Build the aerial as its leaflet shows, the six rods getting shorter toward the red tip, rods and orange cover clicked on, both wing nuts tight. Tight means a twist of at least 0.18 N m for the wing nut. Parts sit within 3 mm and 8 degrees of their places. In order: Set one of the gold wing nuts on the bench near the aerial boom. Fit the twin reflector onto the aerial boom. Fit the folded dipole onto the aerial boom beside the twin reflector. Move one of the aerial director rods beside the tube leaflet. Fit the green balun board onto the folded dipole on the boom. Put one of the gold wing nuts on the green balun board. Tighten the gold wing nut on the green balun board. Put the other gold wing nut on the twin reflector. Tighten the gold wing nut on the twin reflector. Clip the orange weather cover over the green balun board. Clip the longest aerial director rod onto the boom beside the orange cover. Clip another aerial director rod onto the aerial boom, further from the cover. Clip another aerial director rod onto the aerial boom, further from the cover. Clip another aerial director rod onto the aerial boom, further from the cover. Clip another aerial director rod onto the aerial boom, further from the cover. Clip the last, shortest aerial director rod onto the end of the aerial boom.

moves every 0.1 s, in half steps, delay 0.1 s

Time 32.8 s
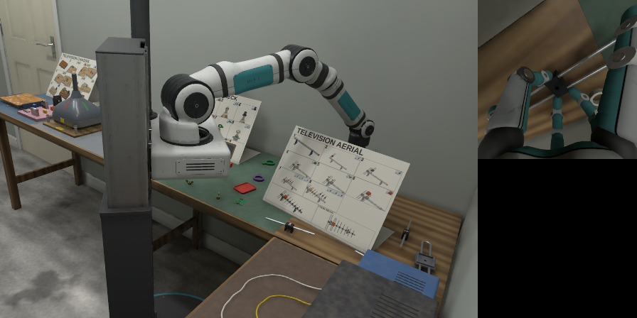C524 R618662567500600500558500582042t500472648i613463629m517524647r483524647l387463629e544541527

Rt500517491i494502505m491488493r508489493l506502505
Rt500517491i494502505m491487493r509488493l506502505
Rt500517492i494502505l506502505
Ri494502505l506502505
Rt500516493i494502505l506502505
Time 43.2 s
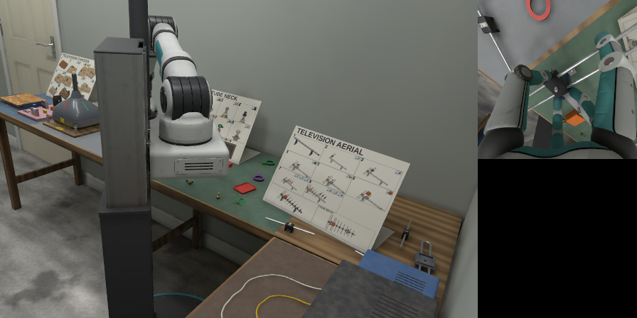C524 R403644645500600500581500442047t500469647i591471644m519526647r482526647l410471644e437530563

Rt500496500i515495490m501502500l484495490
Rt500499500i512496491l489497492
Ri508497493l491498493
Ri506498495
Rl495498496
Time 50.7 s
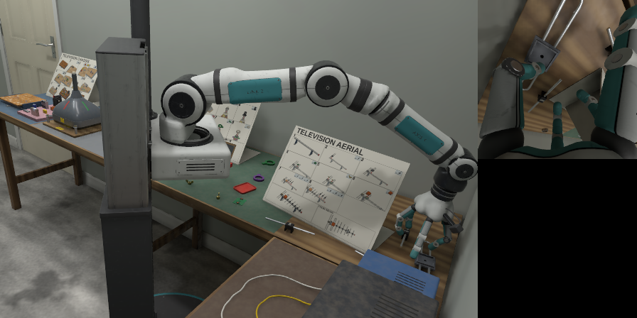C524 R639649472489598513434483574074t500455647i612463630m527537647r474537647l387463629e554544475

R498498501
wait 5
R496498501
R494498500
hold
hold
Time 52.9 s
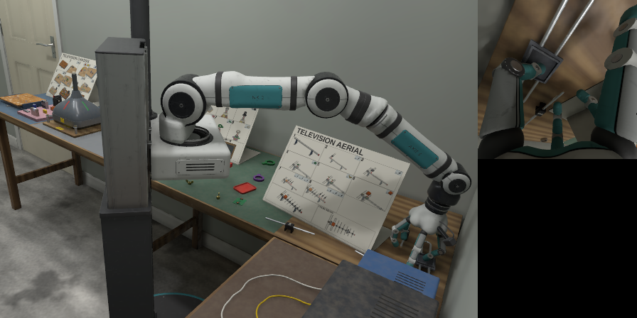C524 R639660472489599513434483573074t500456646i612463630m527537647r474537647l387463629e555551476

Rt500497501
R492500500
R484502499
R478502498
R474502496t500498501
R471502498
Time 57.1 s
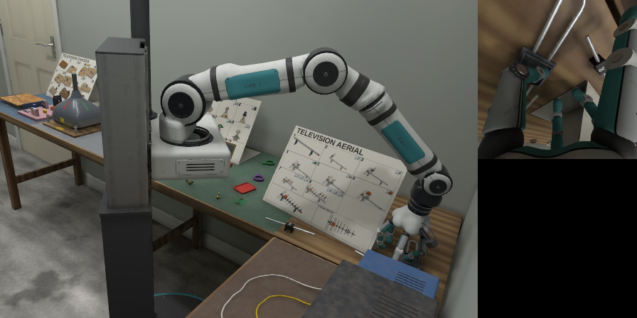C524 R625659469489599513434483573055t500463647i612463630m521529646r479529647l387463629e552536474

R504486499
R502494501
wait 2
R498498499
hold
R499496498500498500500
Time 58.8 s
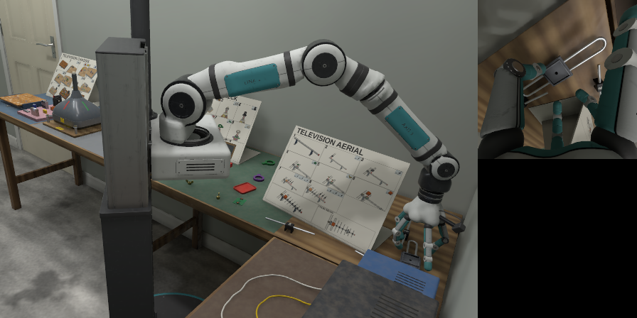C524 R634651464499600500411500546070t500456647i612463630m526535647r475535647l387463629e550531476

hold
hold
R498516501
R498534499
R498542499
R498542499501500498500
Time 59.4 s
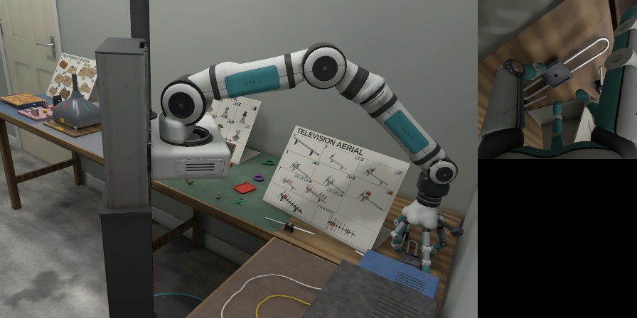C524 R634656464499600500412499547071t500456647i612463630m526535647r475535647l387463629e552536475

R498534499
R498526499
R498512499
hold
hold
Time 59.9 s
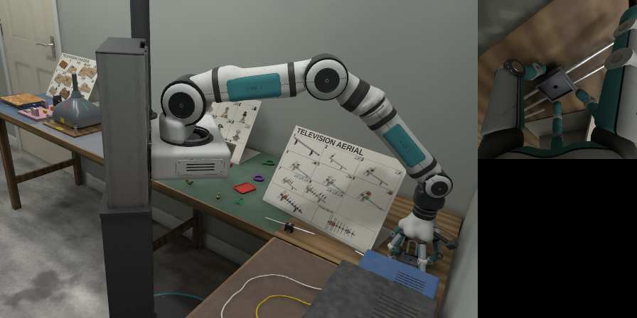C524 R634664464500600500412500547071t500456647i612463630m526535647r475535647l387463629e553540475

Rt500503500m499499500r501499500
Rt500506500m497496500r503496500
hold
Rt500506500m497496500r503496500
Rt500506500m497496500r503496500
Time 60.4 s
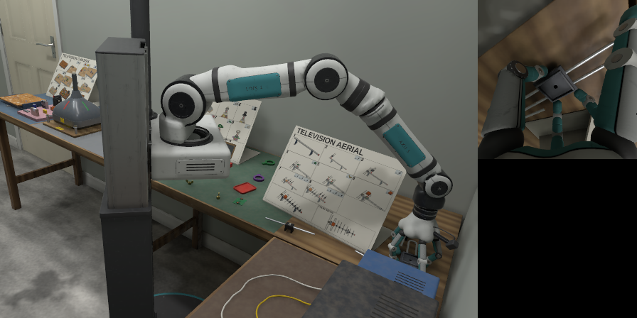C524 R634664464500600500412500547062t500462647i612463630m523532647r477532647l387463629e553539475

Rt500503500m497496500r503496500
Rt500503499m499499500r501498500
Rt500508497i498500501m497495498r503495498l502501502
Rt500514494i495502504m494492496r505491496l505502505
Rt500515494i494502505m494490496r506490496l507503506
Rt500515494i494502505m494489496r506490496l507502506
Ri494502505r506489496l506502505
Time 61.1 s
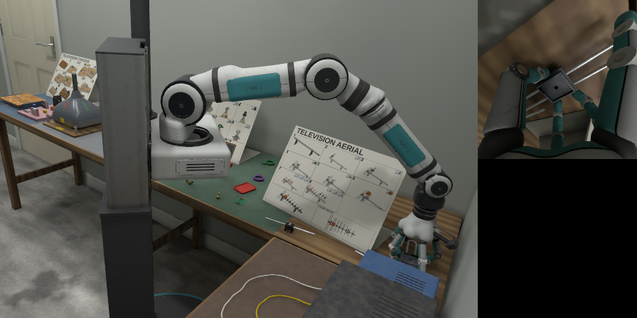C524 R634664464500600500412500547055t500465646i607465634m520530646r480530646l393465635e553539475

Ri494502505r505489496l506502505
Ri494502504m496489497l506502504
Ri494502504l504501503
R498494499i494502504
R498470499500502500500i493502504m496489496r504489496l503501502
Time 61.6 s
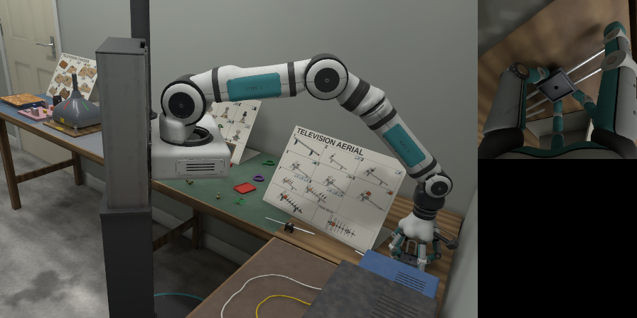C524 R634663464500600500412500547055t500465646i598468641m520530646r480530646l400467640e553539475

R498440499500506500500l501500500
R498414501500512500500
R498398501500516500500i497501502m497489496l501500500
R498390499500518500500i497501501l504502502
R498390499499520502500r503488497l506502503
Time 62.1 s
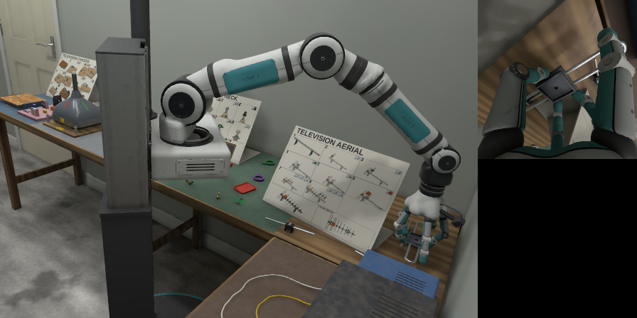C524 R634640464501600500418501557055t500465646i592470644m521529646r480530646l403468641e547524476

R498390499501522502500
R498390499502522501500i499501500l505502503
R498390499500524500500
R495392503499524502500
R485396514499524502500
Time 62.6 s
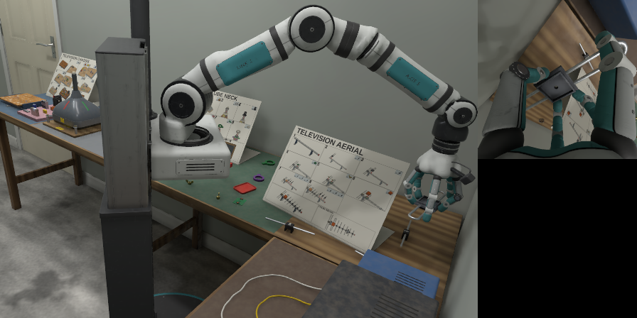C524 R634610464500600500432500574055t500465646i589471645m520529646r479529647l409471645e539510477

R471404529500526500500m498488497r503488496l501500500
R450426548500526500500
R434452562500528500500
R424476571499528502500
R421494575501528502500
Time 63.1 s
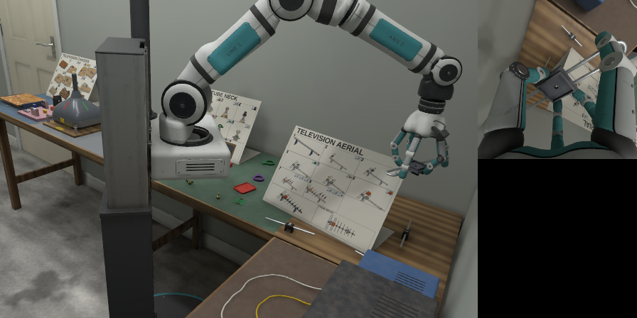C524 R619593479500600499454501589055t500465647i589471645m521529646r480529646l410471645e524494484

R423502575502528501500
R423502575502530501500
R421502575501530502500
R421502575499530502500
R421502575500532500500
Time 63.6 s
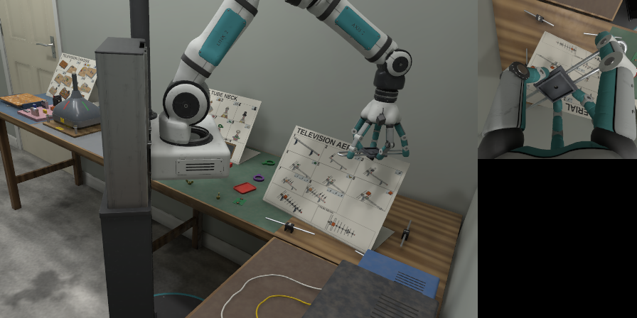C524 R598594500500600499482501598055t500465647i589471645m521529646r480529646l410471645e508484491

R421500575502532501500m498488496r502487496l501500500
R422500573502532501500
R422502573502532501500
R421502575501532502500
R424502573501532502500
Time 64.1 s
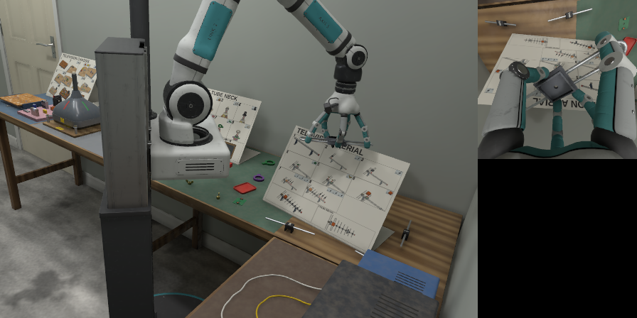C524 R577595522500600500513500599055t500464647i589471645m521529646r479529646l412471645e494479495

R424502573502532501500
R422502573502534501500
R422502573502534501500
R422502573502534501500
R423500575501534502500
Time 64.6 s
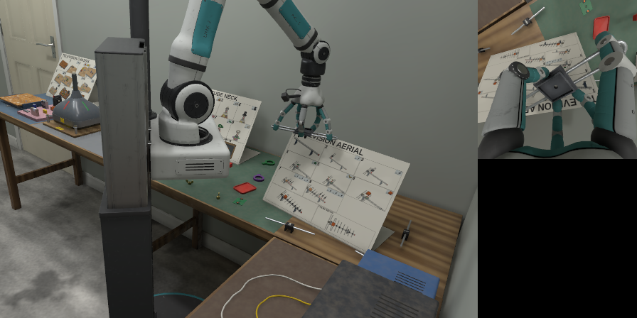C524 R555596543501600500544500590055t500464647i589471645m521529646r479529646l411471645e484477497

R424502573501534502500
R422502573502534501500
R419502570502532501500
R415500567501532502500t500515495m499488497r501487496
R414502564501534502500
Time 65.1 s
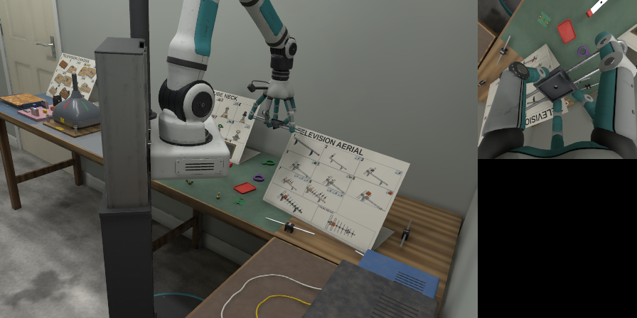C524 R533597563500600499571500571055t500464647i589471645m521529646r479529646l411471645e479476499

R413502562502534501500
R411502559502532501500
R408502556502532501500
R409502554501534502500
R409502554501532502500
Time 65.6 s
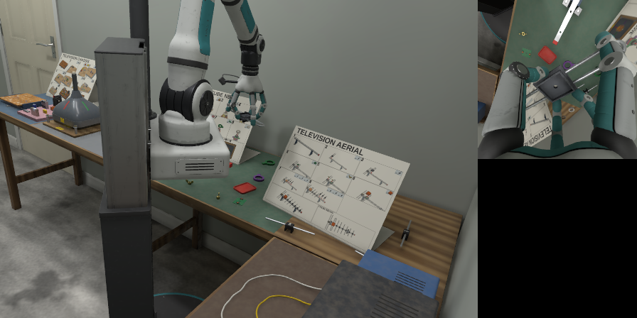C524 R510598579501600499588499547055t500464647i589471645m521528646r479528646l411471645e476476502

R408502556502532501500
R406502555502532501500
R406502555501530502500m500488496
R409502554501530502500
R409502554501530502500
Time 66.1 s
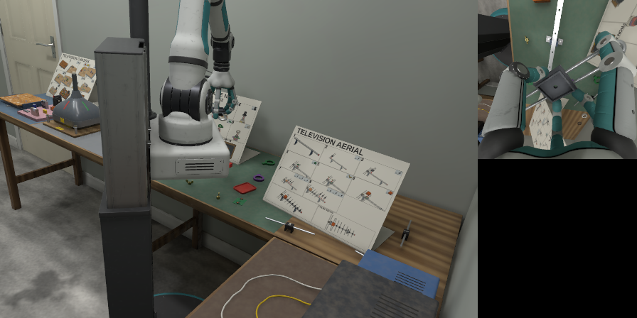C524 R482599596501600499599499515055t500463647i589471645m521528646r479528646l411471645e471478512

R406502555501530502500
R408502556502530501500
R408502556502528501500
R409502554501526502500
R407502554501526502500
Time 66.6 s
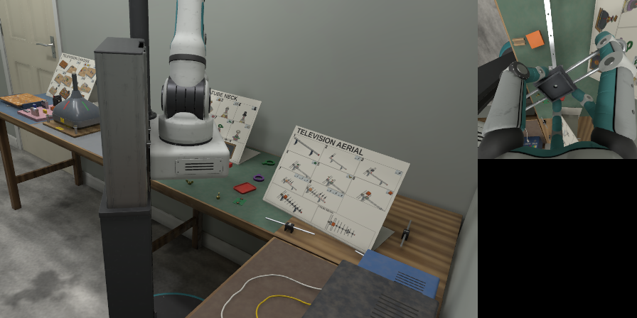C524 R456600611501600499599499488055t500463647i589471645m521528646r479528646l411471645e464483525

R407504554502526501500
R409504554502526501500
R411508553501526502500
R414524549501524502500
R422544545502522501500
